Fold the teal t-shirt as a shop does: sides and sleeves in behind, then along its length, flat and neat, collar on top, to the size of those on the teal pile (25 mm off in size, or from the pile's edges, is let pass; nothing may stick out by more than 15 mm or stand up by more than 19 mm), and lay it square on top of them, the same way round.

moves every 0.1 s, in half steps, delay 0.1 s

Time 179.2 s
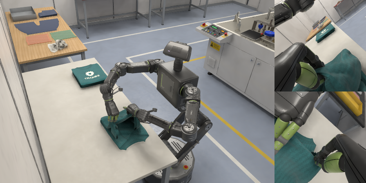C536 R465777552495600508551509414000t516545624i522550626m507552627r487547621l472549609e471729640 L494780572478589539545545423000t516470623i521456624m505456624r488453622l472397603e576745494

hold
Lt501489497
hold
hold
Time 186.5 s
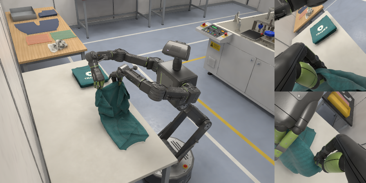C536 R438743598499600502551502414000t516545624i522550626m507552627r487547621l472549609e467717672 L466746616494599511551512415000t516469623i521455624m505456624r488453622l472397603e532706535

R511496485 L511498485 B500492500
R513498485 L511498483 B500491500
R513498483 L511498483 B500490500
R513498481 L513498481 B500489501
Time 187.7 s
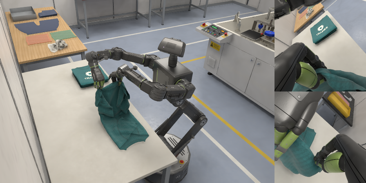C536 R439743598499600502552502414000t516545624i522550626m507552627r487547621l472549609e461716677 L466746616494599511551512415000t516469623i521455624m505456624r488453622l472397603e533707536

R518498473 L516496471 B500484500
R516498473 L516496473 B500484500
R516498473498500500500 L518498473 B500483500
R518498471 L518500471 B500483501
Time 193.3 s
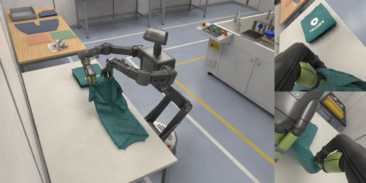C536 R419756629506599488551486415000t516545624i522550626m507552627r487547621l472549609e435727719 L447759647504600492552491415000t516469623i521455624m505456624r488453622l472397603e511709579

R475542544494500496500 L477540544492500497500e456506551
R477542542494498496500 L477540542492500497500e460504553
R479546540494498496500 L477540542492500497500
R479548540494500496500 L479544540492500497500
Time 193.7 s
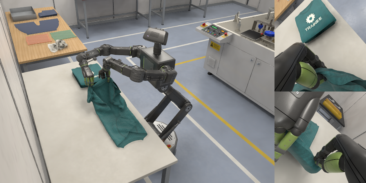C536 R414766639509598483551480416000t516545624i522550626m507552627r487547621l472549609e434734728 L441768657508599485551483416000t516469623i521455624m505456624r488453622l472397603e502710590

R479548540494500498500 L481546538492500497500
R481548538494500498500 L481546538492500497500
R480550534494500496500 L481546536492500497500e466548549
R480552534494500496500 L482548533492500497500e467564545
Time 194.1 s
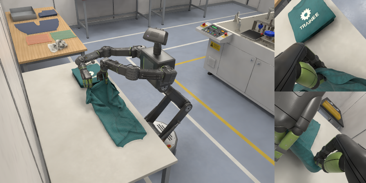C536 R408777647511597478550475417000t516545624i522550626m507552627r487547621l472549609e434742735 L436778665511597478550476417000t516469623i521455624m505456624r488453622l472397603e494715602

R484554531494500496500 L482552531492500495500e472568548
R486552529494500498500 L484552529490500497500e476564552
R490542523496500498500 L490542523492500499500e483558541
R493530515496500498500 L495530514496500498500e490544529
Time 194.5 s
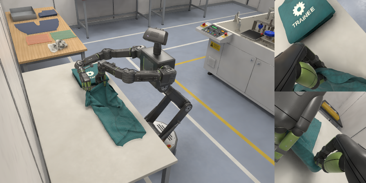C536 R404789654514595473549469419000t516545624i522550626m507552627r487547621l472549609e435749738 L432790672515595472549468419000t516469623i521455624m505456624r488453622l472397603e487728612

R498514504 L498514504e495522516
L502502500498500500500e499512508
Le498504506
hold
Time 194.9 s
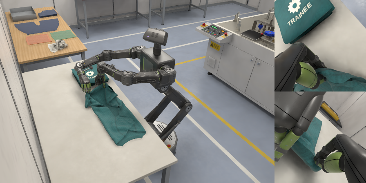C536 R403794656515594471549467419000t516545624i522550626m507552627r487547621l472549609e436751738 L430794674516594469548465420000t516469623i521455624m505456624r488453622l472397603e486735616

hold
hold
hold
hold
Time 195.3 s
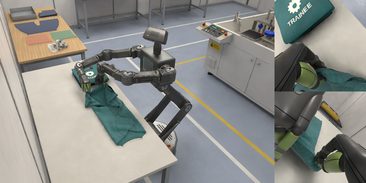C536 R403794656515595471549467419000t516545624i522550626m507552627r487547621l472549609e436751738 L430794674516594469548465420000t516469623i521455624m505456624r488453622l472397603e486735616

R504494498 L504496498
hold
hold
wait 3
R495508514 L500510500498498500500
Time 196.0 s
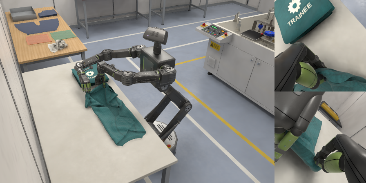C536 R403793656515595471549467419000t516545624i522550626m507552627r487547621l472549609e436750738 L431794674516594469548465420000t516469623i521455624m505456624r488453622l472397603e486734616

R488520527498500500500e498504498 L496522500496498498500e496524520
R485524535e502514502 L492526505496500496500e498534530
R485522535498500498500e506518500 L492526507496500496500
R486524533498500498500e504514496 L494524506496500498500
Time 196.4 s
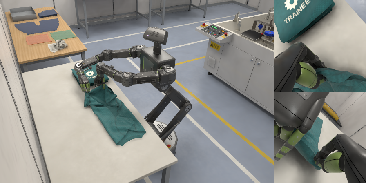C536 R399798662515594470549466419000t516545624i522550626m507552627r487547621l472549609e436752739 L429799675518593467548462421000t516469623i521455624m505456624r488453622l472397603e486738619

R488522531 L496522506496500500500
R490520529 L496522506
R488520527 L496520504498500500500
R490522525500500500500 L496518504
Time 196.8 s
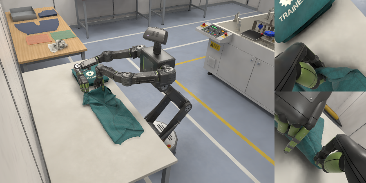C536 R396803669516594469549465420000t516545624i522550626m507552627r487547621l472549609e437754739 L427804676519592464548460422000t516469623i521455624m505456624r488453622l472397603e485742624

R492522523 L496518504
R494520521 L498518504
R494520521 L498516502
R496520520 L498514502
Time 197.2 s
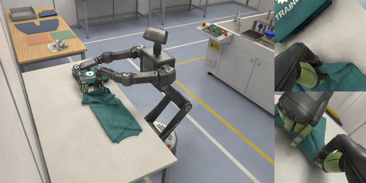C536 R393808674516594469549465420000t516545624i522550626m507552627r487547621l472549609e437756736 L426809677519591464548459422000t516469623i521455624m505456624r488453622l472397603e485744628

R497518516 L498512502
R499510508 L500506502500500500500
hold
hold
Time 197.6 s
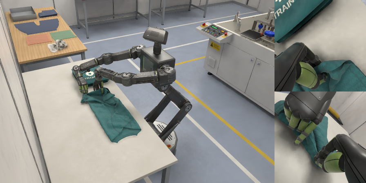C536 R392812677516594469549465420000t515546623i522550626m507552627r487547621l472549609e437758733 L425811678519591464548459422000t516469623i521455624m505456624r488453622l472397603e485746631

hold
R504496502 Lt501491498i499503499m500499500r499497500l500502501
L506498500t500501500i500488502m499486502r499489501l500507503
L504498502502500500500t499513501i501475503m499468504r499473501l500516506
L502496502t499517501i500469501m500469501r499470501l500518505
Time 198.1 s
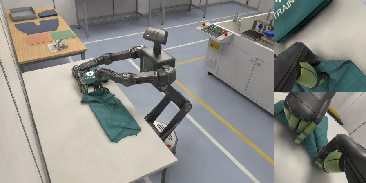C536 R392812677516594469549465420000t515546623i522550626m507552627r487547621l472549609e437757733 L425811678519591464548459422001t516468623i521453624m504452625r487448622l472400605e485746631

L500496504502500502500i499481500r500481499l501512502
L500494504502500502500i499488499r501492498l501506500
L500490506504500504500
L500484506506500504500
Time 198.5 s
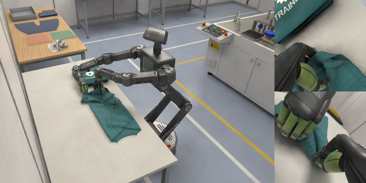C536 R392812677516594469549465420000t515546623i522550626m507552627r487547621l472549609e437757733 L425811679519592465548461421047t514485624i521424626m504421626r487421622l473418609e485746631

L500478506508500503500
L500472504510500505500
L504464500511500507500
L506456494508500505500
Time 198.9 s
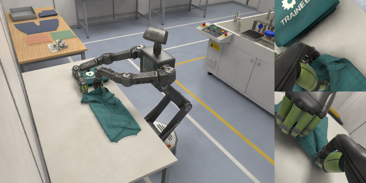C536 R392812677516594469549465420000t515546623i522550626m507552627r487547621l472549609e437757733 L424807681516594471549467419050t514486624i521421625m504421626r487420621l473418609e485745628

L509450491510500505500
L511446489510502505500e503478462
L511448487510502505500e505476462
L513458483510500505500
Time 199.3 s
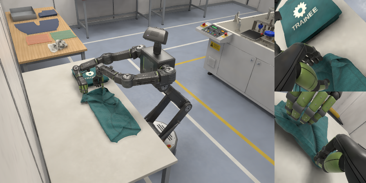C536 R392812677516594469549465420000t515546623i522550626m507552627r487547621l472549609e437757733 L425797679511597478550476417050t514486624i521421625m504421626r487420621l473418609e486741618

L518468473510500503500
L521476462510502503500
L528482448510502505500
L535484435510500505500
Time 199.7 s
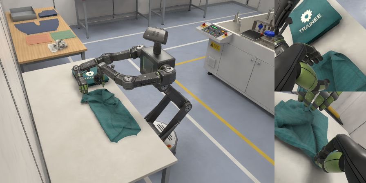C536 R392812677516594469549465420000t515546623i522550626m507552627r487547621l472549609e437757733 L428790674508599486550484415050t514486624i521421625m504421626r487420621l473418609e489739607

L540486425508500505500
L542488419508502503500e548506416
L542492419508502503500e552508422
L542496419506502502500e557510428
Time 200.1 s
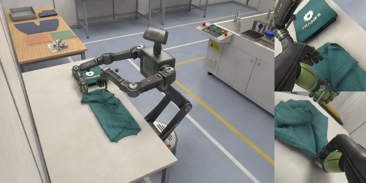C536 R392812677516594469549465420000t515546623i522550626m507552627r487547621l472549609e437757733 L436787659503600493550492414050t514486624i521421625m504421626r487420621l473418609e498741588

L542498419504502502500
L544502418504502502500
L546504414
L547508410502502500500
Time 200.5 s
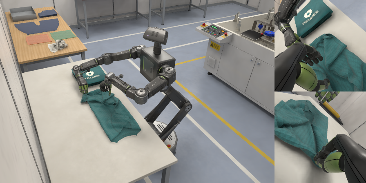C536 R392812677516594469549465420000t515546623i522550626m507552627r487547621l472549609e437757733 L445787641501600497549497413050t514486624i521421625m504421626r487420621l473418609e512744573

L547510406504504500500e576512450
L547514408e577510456
L544516414502502500500e572508464
L542518421
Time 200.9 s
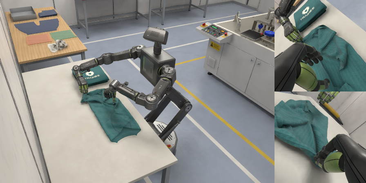C536 R392812677516594469549465420000t515546623i522550626m507552627r487547621l472549609e437757733 L455790621500600499547499412050t514486624i521421625m504421626r487420621l473418609e529747562

L535516433500502500500
L528518446
L523522458500500500500
L519526464
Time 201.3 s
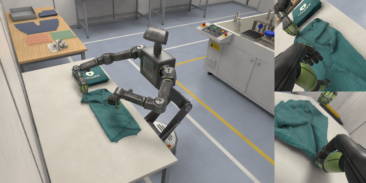C536 R392812677516594469549465420000t515546623i522550626m507552627r487547621l472549609e437757733 L463794606500600500546500411050t514486624i521421625m504421626r487420621l473418609e541748557

L516528471
L514530475
L513530481
L509528487
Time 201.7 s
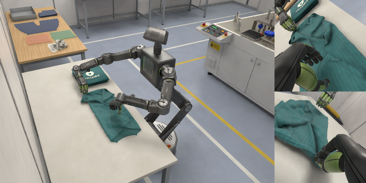C536 R392812677516594469549465420000t515546623i522550626m507552627r487547621l472549609e437757733 L467800599500600500546500411050t514486624i521421625m504421626r487420621l473418609e547751556

L504524496
L502520500
L500516502
L502514502
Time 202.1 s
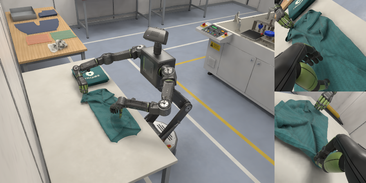C536 R392812677516594469549465420000t515546623i522550626m507552627r487547621l472549609e437757733 L468806597500600500546500411050t514486624i521421625m504421626r487420621l473418609e548753556

L502508502
hold
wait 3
L500498502
Le494496500
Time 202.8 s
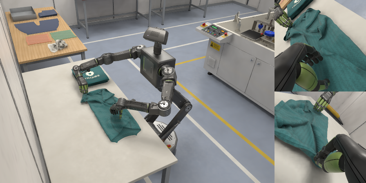C536 R392812677516594469549465420000t515546623i522550626m507552627r487547621l472549609e437757733 L468809598500600500546500411050t514486624i521421625m504421626r487420621l473418609e548754556

hold
hold
hold
R504496500504500502500t505532481i496479490m498487493r500502501l500502500
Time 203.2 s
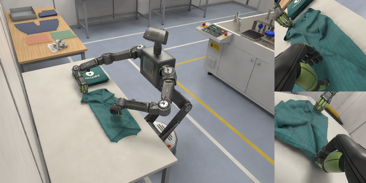C536 R392812677516594469549465420000t515546623i522550626m507552627r487547621l472549609e437757733 L467808598500600500546500411050t514486624i521421625m504421626r487420621l473418609e548753556

R506494500508500505500t502511493i499495497m497499496r500509501l498509501 L502500500
R504494502510500505500t500486500i500515501m497514498r500519501l499520501
R504496502512502505500t500475502i499517500m498517499r500520501l500521500 L500500502
R506496500513502507500t501474502i500518500m499516499r501512499
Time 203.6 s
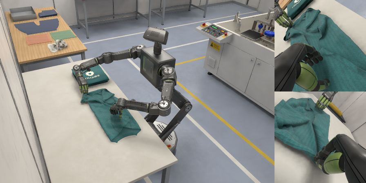C536 R392812677514596474550471418000t514544622i522552626m505557625r487557622l471558610e437756736 L468809598500600500547500411050t514486624i521421625m504421626r487420621l473418609e548754556

R506496500513502507500t500486501i499512499m499509500r500508499l501508499 L502500502
R506496498515502507500t500496500 L502500500
R506496498515502509500t500501500m500501501l501502500 L502502500
R506498498515502509500 L502502500
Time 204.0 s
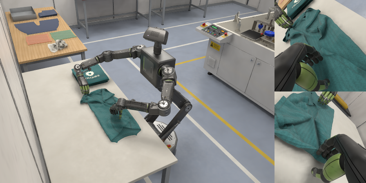C536 R393812677509598484549482415036t515521624i521570625m504572625r487571622l472574609e437754740 L467809598500600500547500411050t514486624i521421625m504421626r487420621l473418609e548754556

R506500500517502509500i500501500 L502504502
R508500497519502509500m500499500 L502506502
R510500495519504509500 L502506500
R510502495517506509500 L502506500
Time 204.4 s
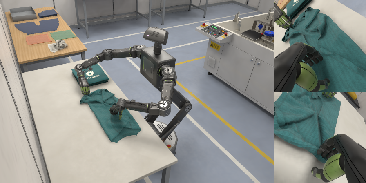C536 R394812677502600497549496413035t515522624i521571625m504572626r487572622l473575609e436751742 L467811598500600500546500411050t514486624i521421625m504421626r487420621l473418609e548754557

R508504497517504509500 L502508500
R504502500510502505500
R504500500504500502500m500500499
Ri500501500 L500498502
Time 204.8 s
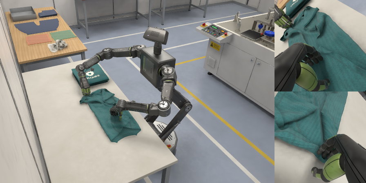C536 R395813676496600508546509412035t515522624i521571625m504572626r487572622l473575609e436749742 L468812598500600500546500411050t514486624i521421625m504421626r487420621l473418609e548755557

hold
Ri500502501
Rm500499500
Rr501501500 L502500500
L502502500
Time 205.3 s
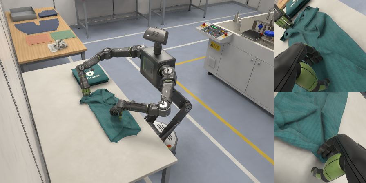C536 R395813676496600508546509412035t515522624i521572626m504572625r487572622l473575609e436749742 L467812598500600500546500411050t514486624i521421625m504421626r487420621l473418609e548755557

Ri500501500 L502504500
Rm500499501 L502504502
L502504502
L502504502
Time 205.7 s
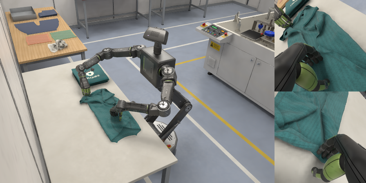C536 R395813676496600508546509412035t515522624i521572626m504572626r488572622l473575609e436749743 L468814598500600500547500411050t514486624i521421625m504421626r487420621l473418609e548756557

Rr499501500 L500504500
L500502500
hold
Ri500501499m501500499 L502500502
Lt501500501
hold
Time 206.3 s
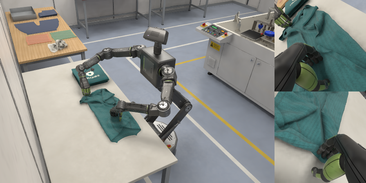C536 R395813676496600508546509412035t515522624i521572625m504572625r487573621l473575609e436749743 L467815598500600500546500411050t514486624i521421625m504421625r487420621l473418609e547756557

L502500500
L502502500
Ri500501501m499499500 Lm499499500
hold
Rr501500500 L502504502
hold
Lt501500499
L504502498i501499500m500499500
L506504494
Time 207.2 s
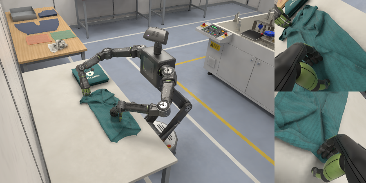C536 R395813676496600508546509412035t515522624i521572625m504572625r488572621l473575609e436749742 L467815598500600500546500411050t515486624i521421625m504421625r487420621l473418609e547756557

Ri500500501 L507504487
Ri500500501 L511502483
Ri500500499r499500500 L514504477t500502500m500501500
Ri500500499 L516504473i500501500
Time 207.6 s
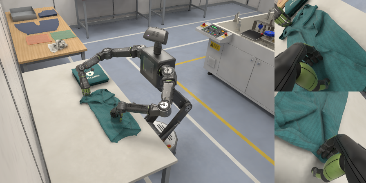C536 R395813676496600508546509412035t515522624i521572626m504572625r488572621l473575609e436749742 L469815595500600500546500411050t515485624i522420625m504419625r487420621l473418609e549756557

L518504471t500502501
Ri500501500 L518504471m500502500
Rm501500500 L518504471t500502501i499502500
L518506469
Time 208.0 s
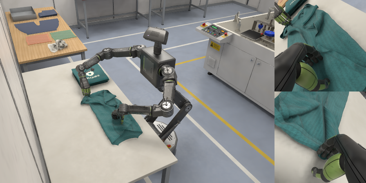C536 R395813677496600508546509412035t515522624i521572625m504571625r487572621l473575609e436749742 L472815590499600500546500411050t515485624i521420625m504420625r487420621l473418609e553756556

L520506468t500503500
L520504468
Rm499500500 L518504471
L516506475t501503500m501502500
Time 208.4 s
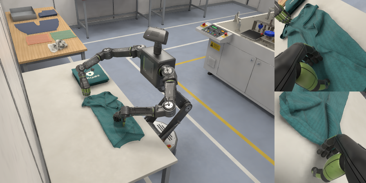C536 R395813677496600509546510412035t515522624i521572625m505571625r487572621l473575609e436749742 L475815583500600500546500411050t515485624i521421625m504420625r487420621l473418609e556755555

L513506481
Li501501500
hold
hold
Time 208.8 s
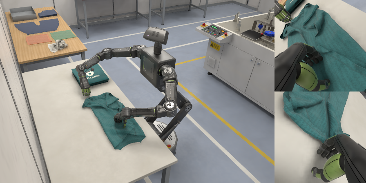C536 R395813676496600509546510412035t515522624i521572625m504571625r487572621l473575609e436749742 L476815580500600500547500411050t515486624i521421625m505421625r487420621l473418609e558755555

hold
Lm499500501
R502490500
R500478500498500500500
R500462500496500498500 L504504498
R498446498494500498500 Li499500500
R497438492494500496500 L504504498500500500500t500501500
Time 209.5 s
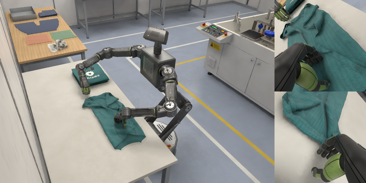C536 R395809676496600507546508412035t515522624i521572625m504571625r487572621l473575609e436747743 L476815580500600500546500411050t515486624i521421625m504421626r487420621l473418609e558755555

R497440482494500496500
R498446472
R499452462498500498500 Lm500500499
R497454456496502498500
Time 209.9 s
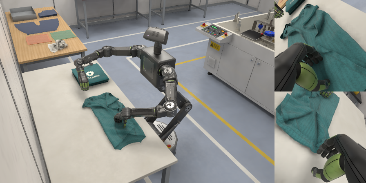C536 R394796673498600503546504412035t515522624i521572625m504571625r487572621l473575609e435743741 L476815580499600500546501411050t515486624i521421625m504421626r487420621l473418609e558755555

R499456454496500498500
R499462460 Li501500500
R500472468498500500500
R501482482
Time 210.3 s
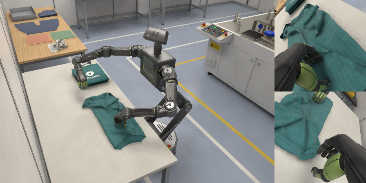C536 R393787663499600501546501411035t515522624i521572625m504571625r487572621l473575609e434739733 L477815580499600500546501411050t515486624i521421625m504421625r487420621l473418609e558755555

hold
Lm500500501
hold
R502498500
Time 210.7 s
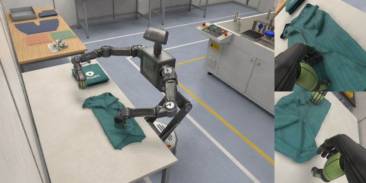C536 R393785660499600500546500411035t515522624i521572625m504571625r487572621l473575609e434738731 L476815580499600500546500411050t515486624i521421625m504420625r487420621l473418609e558755555

B500503500
B500514500
L504506498t500502501 B500528500
Li499500500m500501500 B500541500
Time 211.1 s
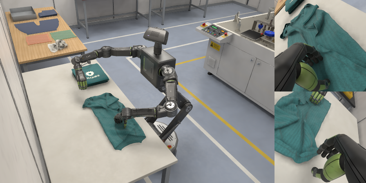C536 R394786658500600499546500411035t515522624i521572625m504571625r487572621l473575609e435738728 L478815578500600500546500411051t515486624i521420625m504420626r487420621l473418609e559755553

B500549500
B500552500
L504506498500500498500 B500550500
Li500501501 B500543500
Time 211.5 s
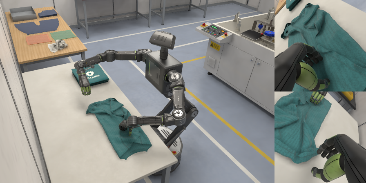C536 R405785637499600500546501411035t515522624i521572625m504571625r487572621l473575609e444738710 L488815557499600500546501411050t515485625i520420625m504420626r487420621l473418609e569755535

Lt501503500 B500533500
B500520500
Li501501500
Li501501499
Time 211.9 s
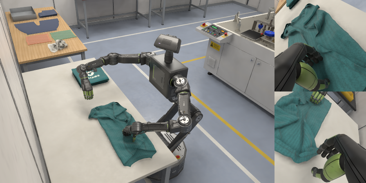C536 R411785626499600500546501411035t515522624i521572625m504571625r487572621l473575609e451738697 L494815546499600501546501411050t515485625i521420626m504420626r487420621l473418609e575755522

R498500506 Lm500501499
L504506502t501501499
Lm500499500
R504496496500500500500 Lt501499499i500498500
